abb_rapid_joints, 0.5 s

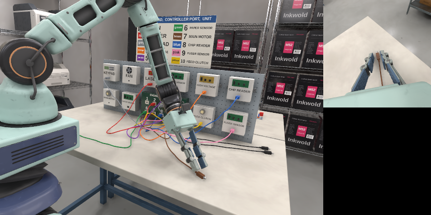R joints 20 46 -7 114 -67 43 150, 335 -369 42, -30 -64 -71, -91 42 1, 25. Torso joints 417. Base. Camera -257 -544 369, 85 46 -24, 49 -87 7
MoveAbsJ [19.9,46.1,-7.4,114.3,-67.3,43.4,149.8], vmax, fine, tool0;
g_MoveTo 25.0;
Set_torso [417.2];
Set_base [0.0,0.0,0.0];

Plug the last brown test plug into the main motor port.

MoveAbsJ [19.5,48.5,-7.8,113.5,-68.5,42.3,152.0], vmax, fine, tool0;
Set_base [0.2,0.0,0.0];
